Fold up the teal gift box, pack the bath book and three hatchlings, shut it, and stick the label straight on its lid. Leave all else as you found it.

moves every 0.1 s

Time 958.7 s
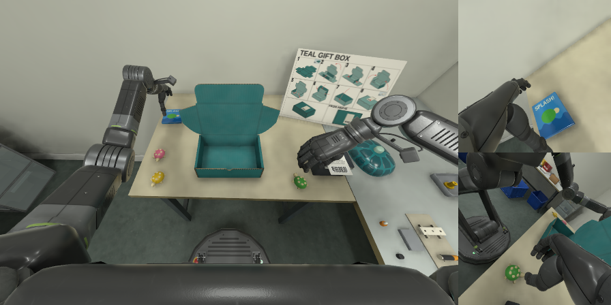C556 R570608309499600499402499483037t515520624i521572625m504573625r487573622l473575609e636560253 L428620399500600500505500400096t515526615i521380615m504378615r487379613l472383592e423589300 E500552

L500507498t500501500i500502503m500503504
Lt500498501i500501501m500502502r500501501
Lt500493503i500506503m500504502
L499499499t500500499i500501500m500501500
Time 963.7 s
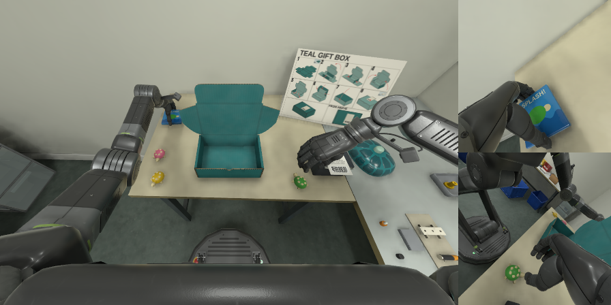C556 R570608309499600499402499483037t515520624i521572625m504573625r487573622l473575609e636560253 L427636401500600500505500400096t515512623i521401626m504401625r487401621l472404606e425592299 E500552

Le493497500
Le488494500
L499499499e486492500
Le486491500
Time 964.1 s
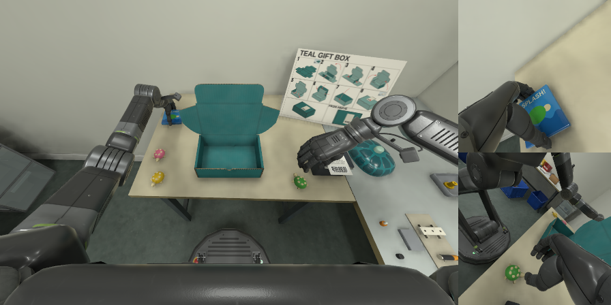C556 R570608309499600499402499483037t515520624i521572625m504573625r487573622l473575609e636560253 L427636401500600500505500400096t515512623i521401626m504401625r487401621l472404606e422590299 E500552

Le487491501
Le488490501
Le489489501
hold
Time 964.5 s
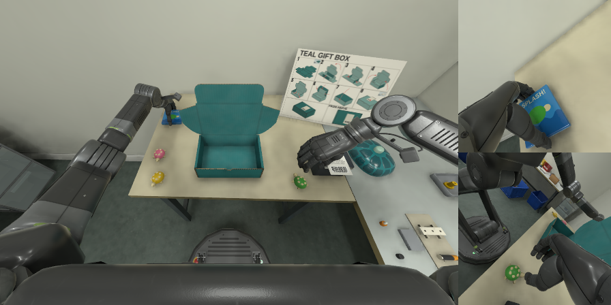C556 R570608309499600499402499483037t515520624i521572625m504573625r487573622l473575609e636560253 L427636401500600500505500400096t515511623i521401626m504401625r487401621l472404606e417586299 E500552

hold
hold
L500485499
L500470498
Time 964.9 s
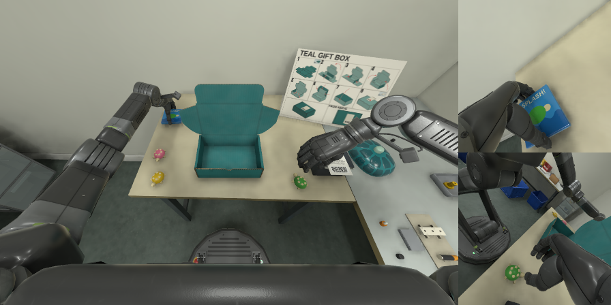C556 R570609309499600499402499483037t515520624i521572625m504573625r487573622l473575609e636560253 L428632401500600500505500400096t515511623i521401626m504400625r487401621l472404606e416585299 E500552

L500461493500502500500
L501464483500505500500
L504472467500509499500e467503480
L507482451500513499500e459509469
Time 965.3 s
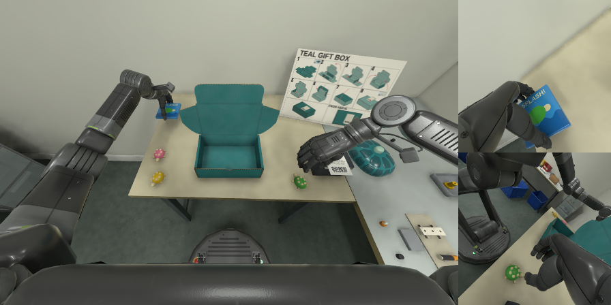C556 R570609309499600499402499483037t515520624i521572625m504573625r487573622l473575609e636560253 L429620391500600500497500400096t515511623i521401626m504400625r487401621l472404606e407584295 E500552

L508490442499516500500e459510464
L509491441499517500500
L509491442499517499500t499479504m500506501r501504501
L510491442499517499500
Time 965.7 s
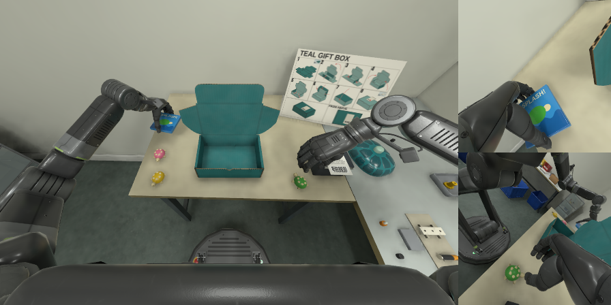C556 R570608309499600499402499483037t515520624i521572625m504573625r487573622l473575609e636560254 L433616368500600501473501404096t515512623i521401626m504400626r488400622l472404606e391587280 E500552

L510491442499516499500
L510491441499516500500
L509491441499517500500
L510491441499517499500
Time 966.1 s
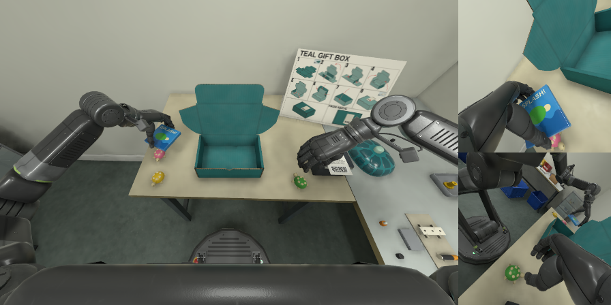C556 R570608309499600499402499483037t515520624i521572625m504573625r487573622l473575609e636560254 L437612344499600501452500412096t515512623i521401626m504400626r488400622l472404606e380585265 E500552

L511491443499517499500
L514492445499517499500
L524494457499519500500
L535496471499520500500
